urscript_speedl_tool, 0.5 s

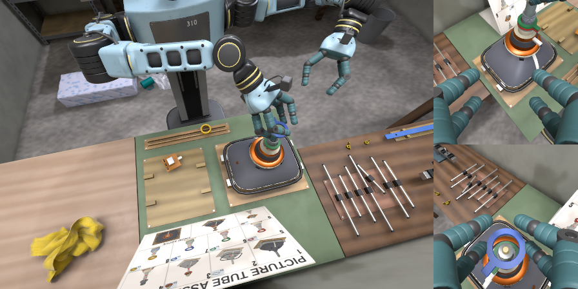R 160 424 252, 63 64 -44, -57 0 -82, 22, tips 19 -22 129, 19 17 128, -19 29 131, -19 -29 131. L 286 439 401, -33 70 -63, -89 0 46, 57, tips 19 37 131, 19 -37 131, -19 -37 131, -19 37 131. Base. Camera 723, -2 90 44, 100 2 0

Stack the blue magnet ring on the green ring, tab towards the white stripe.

speedl(in_tool([-0.035, -0.001, 0.028, 0.00, 0.00, 0.00]), a=5) # right
rq_move(206) # right
set_thumb([0.000, 0.000, 0.000]) # right
set_index([0.000, 0.000, 0.000]) # right
set_middle([0.000, 0.000, 0.000]) # right
set_ring([0.000, 0.000, 0.000]) # right
speedl(in_tool([0.000, 0.000, 0.000, 0.00, 0.00, 0.00]), a=5) # left
rq_move(123) # left
set_thumb([0.000, 0.000, 0.000]) # left
set_index([0.000, 0.000, 0.000]) # left
set_middle([0.000, 0.000, 0.000]) # left
set_ring([0.000, 0.000, 0.000]) # left
set_base([0.000, 0.000, 0.000])
